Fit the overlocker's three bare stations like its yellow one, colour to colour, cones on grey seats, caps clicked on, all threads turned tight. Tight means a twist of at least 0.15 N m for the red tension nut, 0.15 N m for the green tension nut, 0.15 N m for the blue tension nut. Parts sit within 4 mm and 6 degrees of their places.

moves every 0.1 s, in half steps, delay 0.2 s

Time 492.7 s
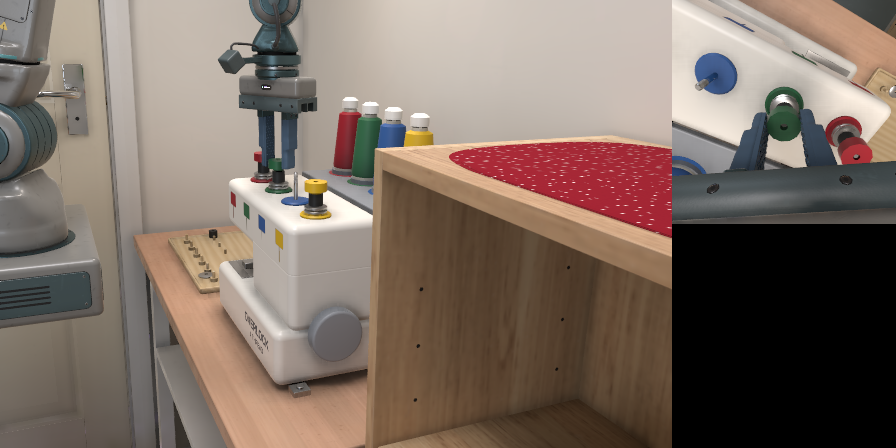C516 R479547504500600500418500558028e402445503

R500500500500492500500
R500500498500456500500
R500500500500416500500
R500500500500390500500
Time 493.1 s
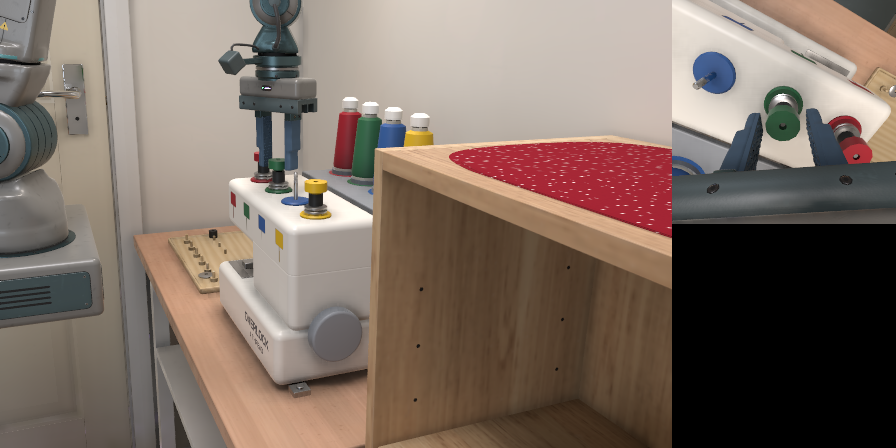C516 R479547504500600500418500557039e402445503

R500498500500386500500
R500498500500386500500
R500500500500386500500
R500500500498386500500
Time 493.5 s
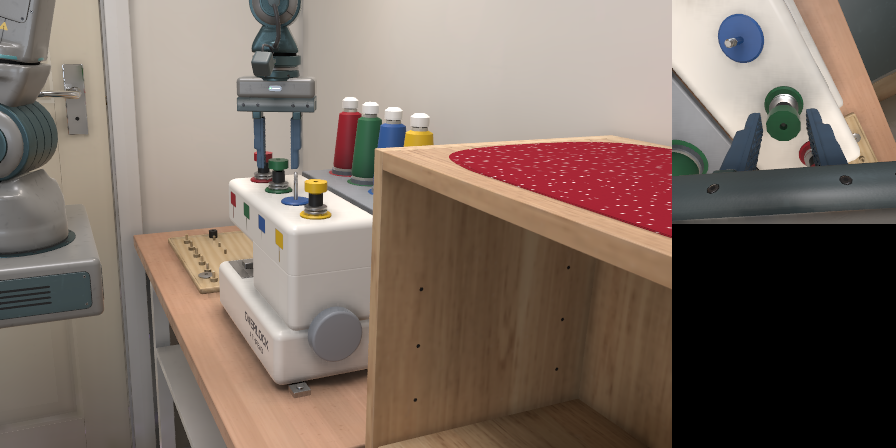C516 R479547504500600500400500495039e402445502

R500500500498386500500
R500500500500386500500
R500500500500386502500
R500500500500386502500
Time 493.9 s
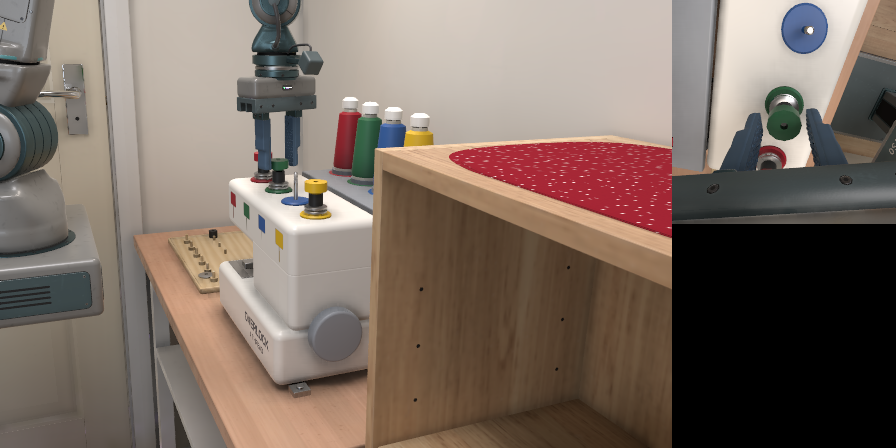C516 R479547504500600500433500426039e402445502

R500500500498384500500
R500500500500384500500
R500500500500386500500
R500500500500386500500
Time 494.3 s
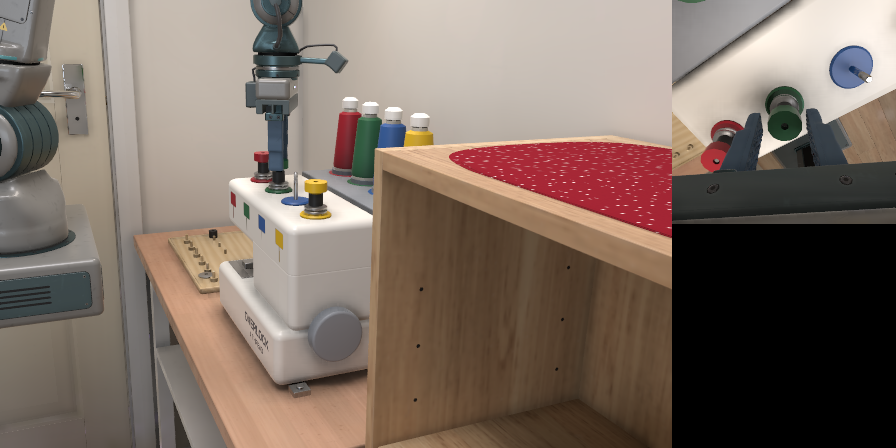C516 R479547504500600500505500400039e402445501

R500500500498386500500
R500498500498386500500
R500500500500386500500e501500488
R500500498500386500500
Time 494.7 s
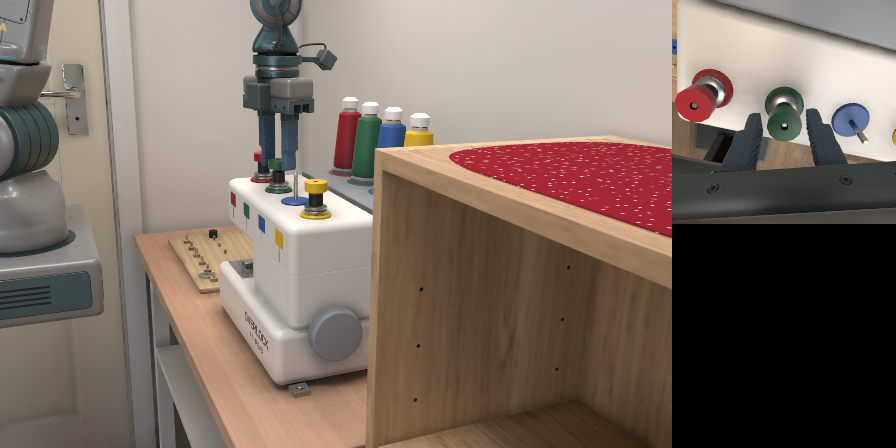C516 R479547504500600500581500441039e402445500

R500500498500386500500
R500500502500386500500
R500500500500386500500
R500500500498386500500
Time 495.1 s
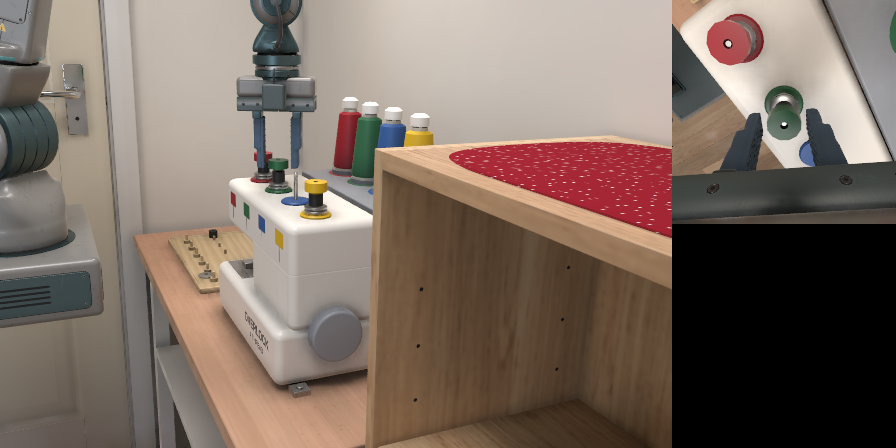C516 R479547504500600500600500505039e402445498

R500500500498392500500
R500500502500428500500
hold
hold
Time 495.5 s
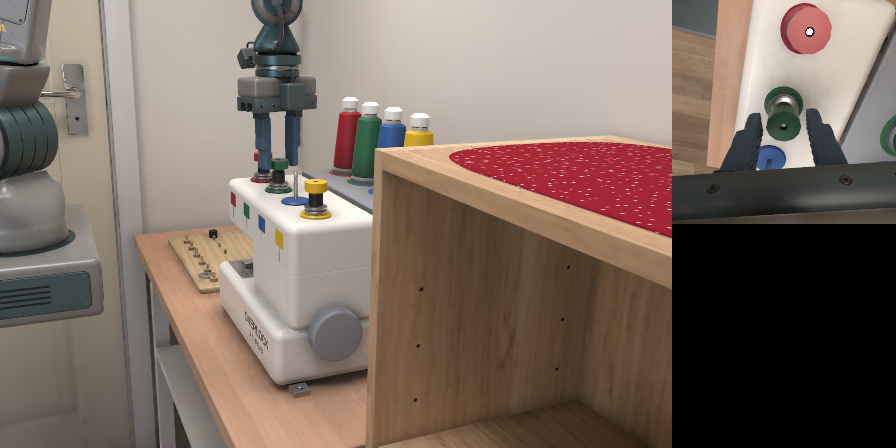C516 R479547504500600500562500578039e402445497

R500500500500500500500
hold
hold
R500500500500500500461
hold
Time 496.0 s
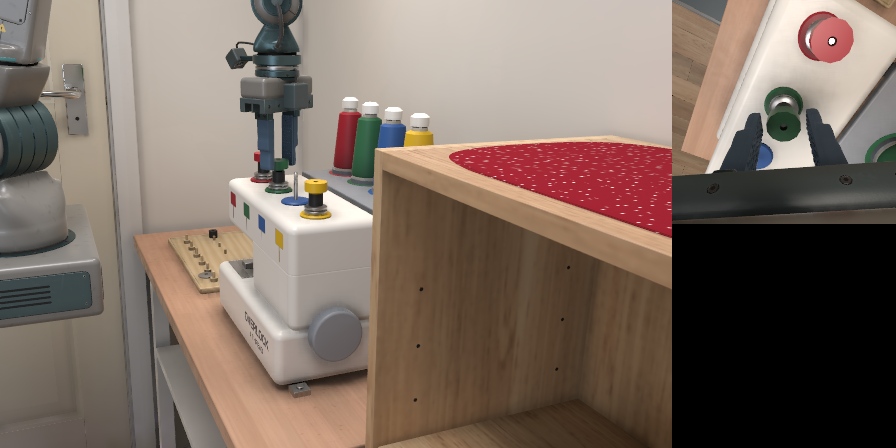C516 R479547504500600500557500582039e402445497

hold
hold
R500500500500524500500
R500500500500566500500
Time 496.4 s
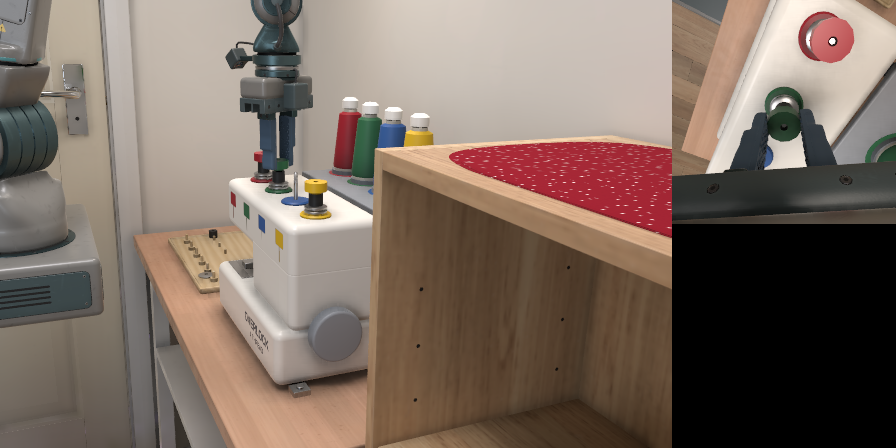C516 R479547504500600500557500582028e402445497

R500500500500600500500
R500500500500612500500
R500500500500614500500
R500500500500614498500
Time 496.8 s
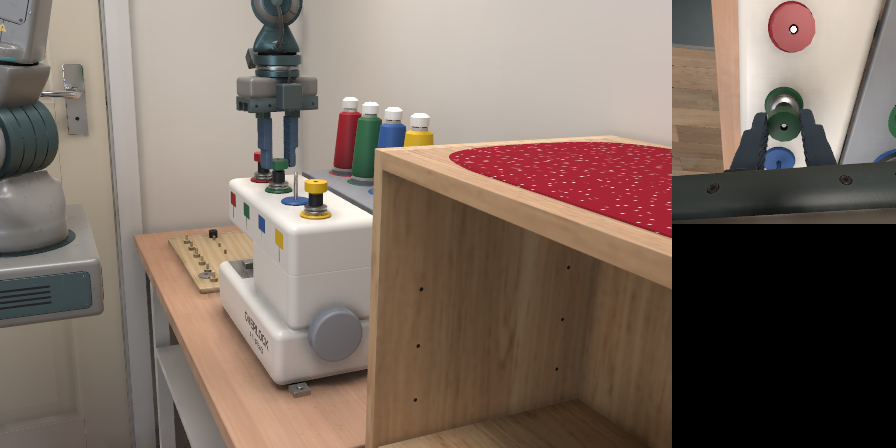C516 R479547504500600500588500547028e402445498

R500500500500614498500
R500500500500614498500
R500500500502616500500
R500500500502616500500
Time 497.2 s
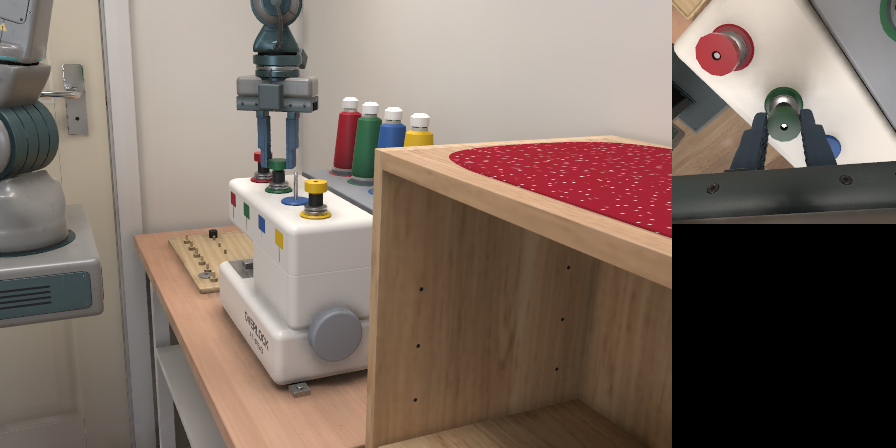C516 R479547504500600500596500471028e402445499

R498500500500614500500
R498500500500614500500
R498500500500614500500
R498500500500614500500
